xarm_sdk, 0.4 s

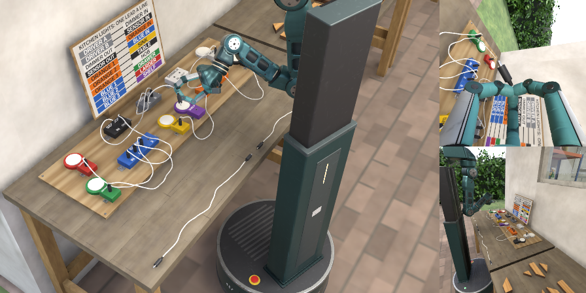R 239 324 287, 31 92 -25, 67 -3 74, 0, tips 0 -5 136, 7 4 137, -7 4 137. Base. Camera -863 1012 1346, 55 -44 -71, -62 -79 1
arm.set_servo_cartesian([239.2, 324.3, 287.0, 108.3, -38.3, 149.7])
arm.set_gripper_position(0)
arm.move_thumb(0.0, -5.4, 135.6)
arm.move_index(6.5, 3.8, 137.1)
arm.move_middle(-6.8, 3.9, 137.4)
base.move(0.0, 0.0, 0.0)

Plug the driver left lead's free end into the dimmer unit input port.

arm.set_servo_cartesian([315.8, 288.5, 360.2, 90.2, -15.9, 162.2])
arm.set_gripper_position(174)
arm.move_thumb(0.0, 18.2, 112.4)
arm.move_index(-23.4, -13.2, 99.1)
arm.move_middle(23.6, -13.7, 98.1)
